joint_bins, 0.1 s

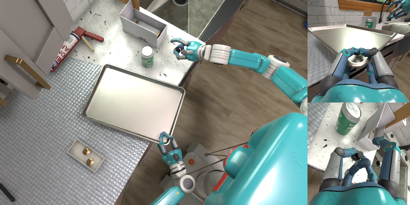R joints 31 39 -22 113 -157 74 -54, 578 -263 131, 80 9 -59, 11 -99 0, 18, tips 0 -16 123, 48 0 123, 0 16 124, 17 0 84. L joints 42 38 -95 121 -59 -75 -122, 392 60 64, 90 -44 3, -33 -63 70, 6, tips 0 7 122, 3 0 121, 0 -13 122, -14 0 122. Torso joints 527. Camera 314 233 1063, 19 -24 -95, -76 -65 1

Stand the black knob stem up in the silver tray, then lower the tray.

130 122 124 132 129 131 125 7 128 128 128 128 128 128 128 128 128 128 128 128 129 128 128 129 129 129 128 0 128 128 128 128 128 128 128 128 128 128 128 128 128
